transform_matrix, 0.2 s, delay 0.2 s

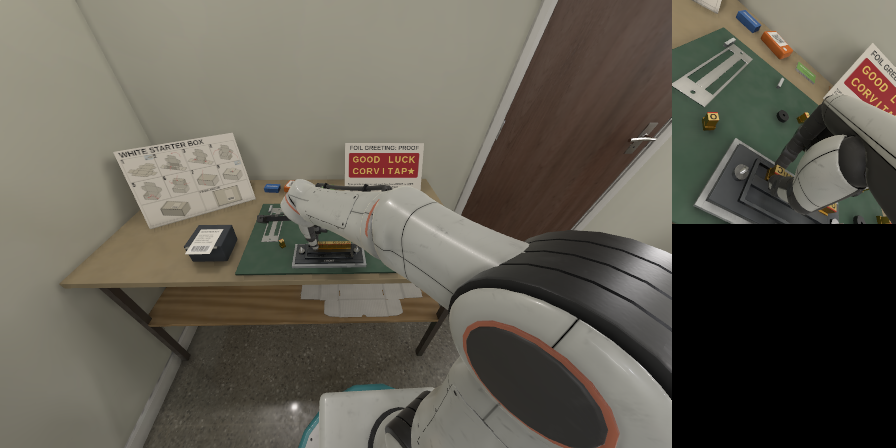R 563 197 64, 2 -6 -100, 100 -7 3, 0, tips 22 52 176, 23 82 178, 10 63 89, -14 60 80, -31 60 72. Base. Head -3 40. Camera 26 153 590, 77 -3 -64, -4 -100 0
matrix: 0.071 0.997 0.024 0.563 0.996 -0.070 -0.059 0.197 -0.057 0.028 -0.998 0.064; gripper: 0.000; thumb: 0.022 0.052 0.176; index: 0.023 0.082 0.178; middle: 0.010 0.063 0.089; ring: -0.014 0.060 0.080; little: -0.031 0.060 0.072
base: 0.000 0.000 0.000
head: -0.044 0.697

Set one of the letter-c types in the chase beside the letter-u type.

matrix: 0.072 0.996 0.055 0.562 0.996 -0.069 -0.049 0.195 -0.045 0.059 -0.997 0.062; thumb: 0.023 0.065 0.172; index: 0.025 0.069 0.173; middle: 0.009 0.063 0.089; little: -0.030 0.059 0.073
